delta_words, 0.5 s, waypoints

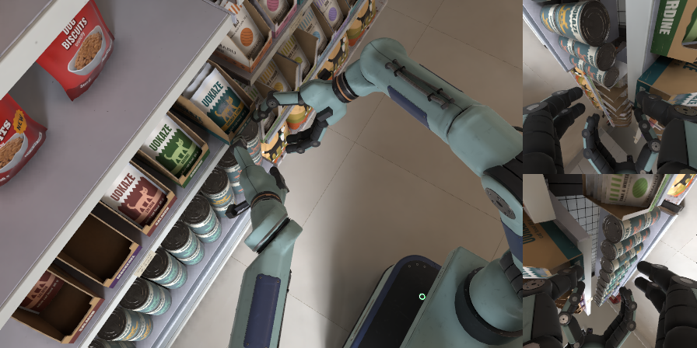R -13 990 454, -74 64 -17, 66 69 -28, 89, tips 0 -56 177, 15 55 178, -15 56 178. L -62 991 381, -15 64 75, -53 -70 49, 89, tips 0 56 177, 15 -55 178, -15 -55 178. Camera 1660, -5 94 33, 100 5 0

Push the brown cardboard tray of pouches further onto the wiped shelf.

R left 46 down 1 away 29 tipaway 0 open 2t500498500i500500500m500501500 L left 45 down 1 away 28 tipaway 0 open 2t500503500i500500500m500500500
